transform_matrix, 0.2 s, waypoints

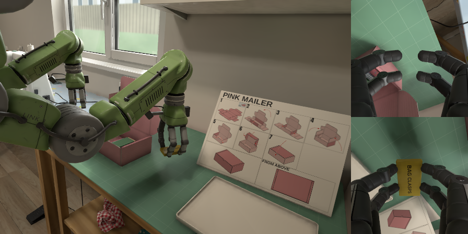R 466 -230 107, 3 -2 -100, 43 90 0, 34, tips 18 -25 146, 18 25 146, -18 25 146, -18 -26 146. L 404 228 133, 10 4 -99, 48 87 8, 21, tips 19 19 131, 18 -18 130, -18 -19 130, -18 19 130. Base. Camera 8 -584 417, 75 57 -33, 63 -77 9
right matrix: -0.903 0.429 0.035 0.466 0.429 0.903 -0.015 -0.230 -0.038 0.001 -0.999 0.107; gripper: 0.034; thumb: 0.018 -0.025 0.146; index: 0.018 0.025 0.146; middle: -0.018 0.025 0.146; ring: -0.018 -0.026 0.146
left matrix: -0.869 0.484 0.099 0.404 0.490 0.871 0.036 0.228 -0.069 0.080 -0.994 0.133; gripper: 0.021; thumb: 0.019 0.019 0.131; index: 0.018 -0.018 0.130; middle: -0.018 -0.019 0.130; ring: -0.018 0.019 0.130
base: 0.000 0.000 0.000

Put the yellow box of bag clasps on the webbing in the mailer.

right matrix: -0.999 0.006 0.036 0.446 0.006 1.000 -0.005 -0.131 -0.036 -0.004 -0.999 0.110; gripper: 0.020; thumb: 0.018 -0.012 0.142; index: 0.018 0.006 0.139; middle: -0.018 0.005 0.140; ring: -0.018 -0.006 0.139
left gripper: 0.022; thumb: 0.019 0.020 0.132; index: 0.018 -0.019 0.130; ring: -0.018 0.020 0.131
